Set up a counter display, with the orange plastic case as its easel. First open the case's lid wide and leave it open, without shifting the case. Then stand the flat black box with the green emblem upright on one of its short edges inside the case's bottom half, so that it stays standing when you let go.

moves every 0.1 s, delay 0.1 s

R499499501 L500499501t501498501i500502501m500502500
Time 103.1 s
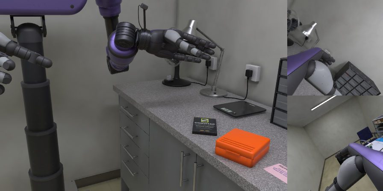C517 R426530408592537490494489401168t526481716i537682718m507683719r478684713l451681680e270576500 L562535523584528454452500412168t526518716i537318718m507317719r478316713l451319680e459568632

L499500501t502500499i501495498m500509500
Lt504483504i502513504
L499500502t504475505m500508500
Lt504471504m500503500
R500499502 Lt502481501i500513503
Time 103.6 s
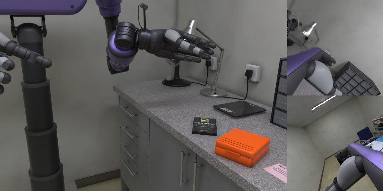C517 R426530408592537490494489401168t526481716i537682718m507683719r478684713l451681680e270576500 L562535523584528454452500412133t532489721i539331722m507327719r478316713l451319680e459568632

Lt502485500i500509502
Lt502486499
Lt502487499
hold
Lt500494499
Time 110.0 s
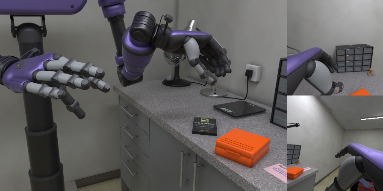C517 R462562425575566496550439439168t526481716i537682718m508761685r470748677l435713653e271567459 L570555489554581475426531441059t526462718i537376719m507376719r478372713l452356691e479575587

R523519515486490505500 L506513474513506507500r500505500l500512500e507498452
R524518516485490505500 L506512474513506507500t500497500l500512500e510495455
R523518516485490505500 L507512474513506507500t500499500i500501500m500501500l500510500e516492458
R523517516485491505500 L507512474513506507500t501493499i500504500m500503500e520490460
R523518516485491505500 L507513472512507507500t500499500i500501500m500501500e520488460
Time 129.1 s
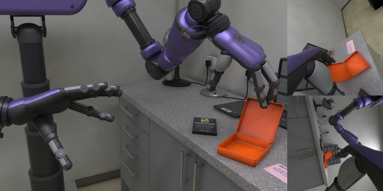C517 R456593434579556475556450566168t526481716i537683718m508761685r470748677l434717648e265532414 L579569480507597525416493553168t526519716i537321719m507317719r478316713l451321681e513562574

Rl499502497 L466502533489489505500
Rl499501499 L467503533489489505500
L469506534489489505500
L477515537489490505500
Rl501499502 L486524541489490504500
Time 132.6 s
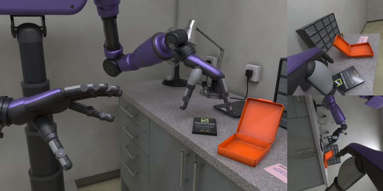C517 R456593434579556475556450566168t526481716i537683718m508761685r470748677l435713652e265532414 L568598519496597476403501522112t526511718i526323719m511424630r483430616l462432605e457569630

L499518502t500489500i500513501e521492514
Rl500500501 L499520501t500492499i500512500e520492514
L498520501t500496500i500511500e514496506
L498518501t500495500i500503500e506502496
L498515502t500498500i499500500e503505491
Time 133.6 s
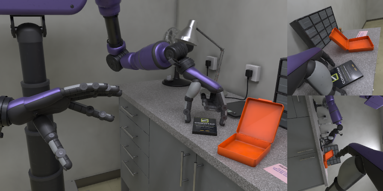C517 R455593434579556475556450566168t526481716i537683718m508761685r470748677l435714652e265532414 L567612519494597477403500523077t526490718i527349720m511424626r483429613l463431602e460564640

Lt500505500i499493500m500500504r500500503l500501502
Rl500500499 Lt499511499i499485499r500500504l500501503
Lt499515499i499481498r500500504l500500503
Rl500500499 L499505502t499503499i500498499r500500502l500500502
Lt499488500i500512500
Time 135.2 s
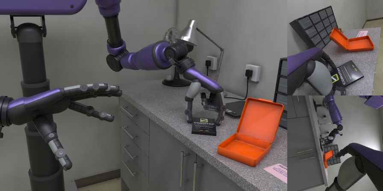C517 R455593434579556475556450566168t526481716i537683718m508761685r470748677l435713652e265532414 L567612519495597477403500522063t528482718i527361720m511424624r483430610l463431599e460564640

Li500511499m500500494r500499495l501499496
Lm500500495r499499495l500499496
Lt499486499m500500495r499499495l500499496
Lm500500495r499499495l500499496
Lm500499495r500499496l500499496
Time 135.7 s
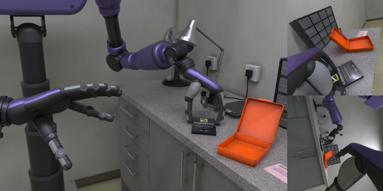C517 R455593434579556475556450566168t526481716i537683718m508761685r470748677l435713652e265532414 L567612519495597476403500523063t527482717i526362719m511424614r483429602l462429592e460564640

Lr500498497l500499497
Lm500498497r500498498l500498498
hold
Lm500498499r499497499
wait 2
L500495502
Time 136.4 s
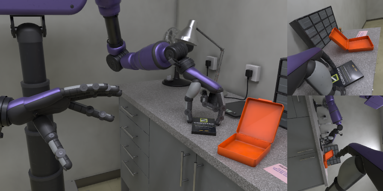C517 R455593434579556475556450566168t526481716i537683718m508761685r470748677l435713652e265532414 L567612519495597476403500523064t527482717i526362719m511421610r482425598l461427589e460564640

L500484501
L500471495503501497500t501486500r500499499
L500463487507502496500
L502467477512503494500
L504475470516505492500
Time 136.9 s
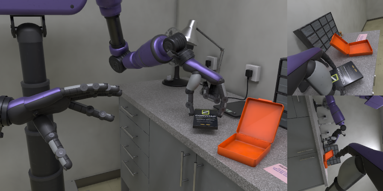C517 R455593434579556475556450566168t526481716i537683718m508761685r470748677l435713653e265532414 L568599514501599485403505524063t526480718i526361719m511421610r483425598l461427589e468567634

L504479468518506492500e564506446
L503478469517506493500e563502444
L503478469516506493500e558500441
L504479469516506493500e552497439
L504480469516506493500e547494439
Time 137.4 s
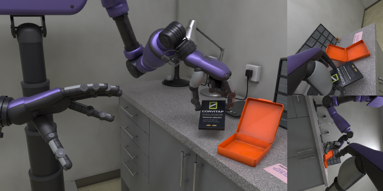C517 R456593434579556475556450566168t526481716i537683718m508761685r470748677l435713653e265533414 L572588499518597517407511535063t527480718i526361719m511421610r483425598l461427589e495567610

L504480469516506493500e542491439
L503481470515506493500e536490440
L503480470515505493500e531489441
L503481470515505493500e520491441
L504482470514506493500e502497441
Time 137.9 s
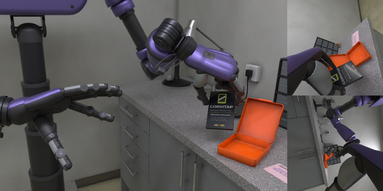C517 R456593434579556475556450566168t526481716i537683718m508761685r470748677l435713653e265532414 L575577484535582545412512546063t527480718i526361719m511421610r483425598l461427589e513562583

L505487472514506493500e487503445
L506492475514506493500e480505451
L509499477514506492500e477505458
L512504479514506491500e476505464
R500500502 L512506480514507491500e476504469
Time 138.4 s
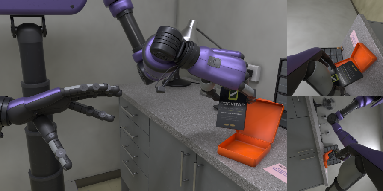C517 R456593434579556475556450566168t526481716i537683718m508761685r470748677l435713653e265533414 L581573471548560564417507556063t527480718i526361719m511421610r483425598l461427589e504565560

L512507480515508490500e486500474
L512506480514508490500
L512508482514507491500
L515511486512507492500
L515515492510506494500
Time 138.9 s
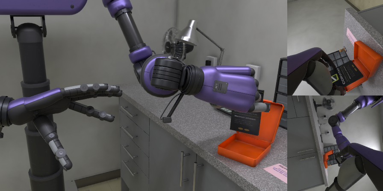C517 R456593434579556475556450566168t526481716i537683718m508761685r470748677l435713653e265533414 L590575460562530573423502564063t527480718i526361719m511421610r483425598l461427589e503562549

L513518500506505497500
L511520507
L506514508499503501500
hold
L500500502
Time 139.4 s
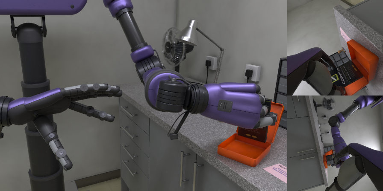C517 R456593434579556475556450566168t526481716i537683718m508761685r470748677l435713653e265533414 L595581461565522572426500567063t527480718i526361719m511421610r483425598l461427589e504562552

hold
L500501502
L501504504499501501500
L502508505499501502500
L502511504499501501500
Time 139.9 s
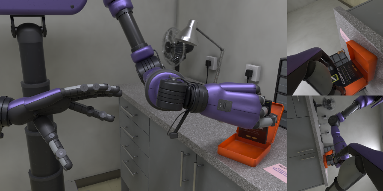C517 R456593434579556475556450566168t526481716i537683718m508761685r470748677l435713653e265533414 L596584462566525571427500568063t527480718i526361719m511421610r483425598l461427589e504563554

L500513502
L499512502
L499509501
L499506501
L499504501
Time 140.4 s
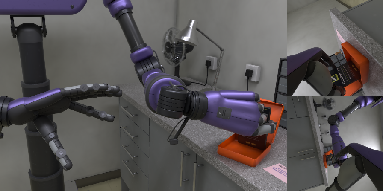C517 R456593434579556475556450566168t526481716i537683718m508761685r470748677l435713653e265533414 L596590462566525571427500568063t527480718i526361719m511421610r483425598l461427589e503564554

L500503501
L500504502
hold
Lt504487499i502512499
hold
hold
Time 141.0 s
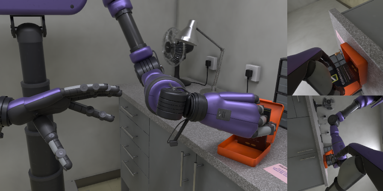C517 R456593434579556475556450566168t526481716i537683718m508761685r470748677l435713653e265533414 L596590462566525571427500568063t525480717i525361719m511421610r483425598l461427589e503564554

L500499501500500500500
hold
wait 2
L499498501
hold
hold
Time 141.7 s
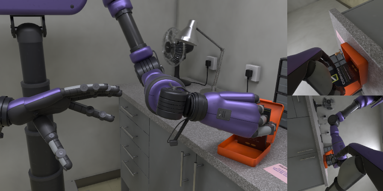C517 R456593434579556475556450566168t526481716i537683718m508761685r470748677l435713653e265533414 L595590462566525571427500568063t527480718i526361719m511421610r483425598l461427589e503564554

L500499502
hold
Lt501494500i500506500l499500500
Lt499500500i500501500r501500500
Lt500502500i500499500
Lt500503500i500497500
Lt500503500i500496500
Lt500507500i500491500m500501505r500501503l501502503
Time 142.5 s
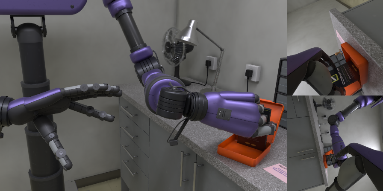C517 R456593434579556475556450566168t526481716i537683718m508761685r470748677l435713653e265533414 L596590462566525571427500568068t526483718i526358719m511421610r484425598l460427589e503564554

Lt500513500i500484500m500501510r500503507l501501505
Lt500518500i500480500m500501510r500502506l501503509
Lt500512500m500500510r500503510l501501505
Lm500501509r499502508l502504506
Lm500502508r499502508l502502505
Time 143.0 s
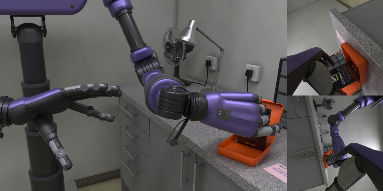C517 R456593434579556475556450566168t526481716i537683718m508761685r470748677l435713653e265533414 L596590462566525571427500568097t526502718i526335720m511422623r484429609l461430597e503564555

Ll501502505
Lr499500503
Ll500500502
Lr500500501
hold
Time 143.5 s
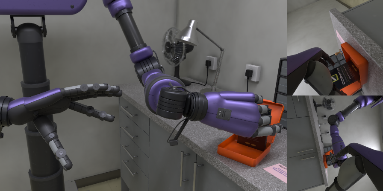C517 R456593434579556475556450566168t526481716i537683718m508761685r470748677l435713653e265533414 L596590462566525571427500568096t526502718i526335720m511424630r483430615l462432604e503564554

L496499498
L491499493
L485495486500500501500
L480487481
L477476479498500502500
L478464479495500504500
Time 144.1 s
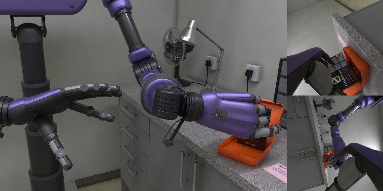C517 R456593434579556475556450566168t526481716i537683718m508761685r470748677l435713653e265533414 L589587455566526571427499568096t526502718i526335720m511424630r483430616l462432604e499563547

L481456481494500506500
L482454483494499506500
L483457484495499505500
L484461485495499504500e498485465
L486465487496499503500
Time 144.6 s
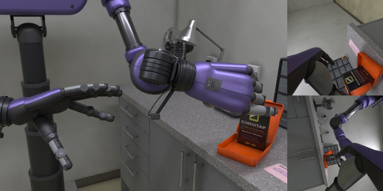C517 R456593434579556475556450566168t526481716i537683718m508761685r470748677l435713653e265533414 L578565444563540566428499569096t526502718i526335720m511424630r483430616l462432604e497560536

L489471490497499503500
L492480494498499502500
hold
L500498501
L501500502
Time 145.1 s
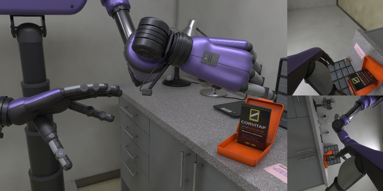C517 R456593434579556475556450566168t526481716i537683718m508761685r470748677l435713653e265533414 L574555439561545565427500569096t526502718i526335720m511424630r483430616l462432604e496557530

hold
hold
L499498501
L499498501
L499498501
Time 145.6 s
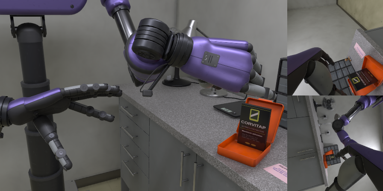C517 R456593434579556475556450566168t526481716i537683718m508761685r470748677l435713653e265533414 L574555439561545565427500569096t526502718i526335720m511424630r483430616l462432604e496557530

hold
hold
hold
hold
hold
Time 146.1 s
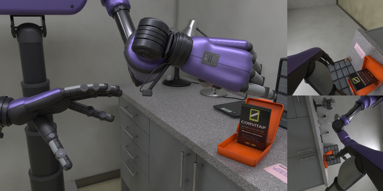C517 R456593434579556475556450566168t526481716i537683718m508761685r470748677l435713653e265533414 L574555439561545565427500569096t526502718i526335720m511424630r483430616l462432604e496557530

hold
hold
hold
hold
hold
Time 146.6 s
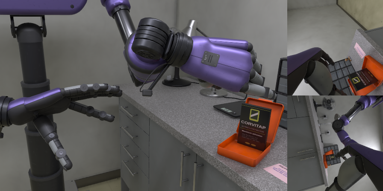C517 R456593434579556475556450566168t526481716i537683718m508761685r470748677l435713653e265533414 L574555439561545565427500569096t526502718i526335720m511424630r483430616l462432604e496557530

done
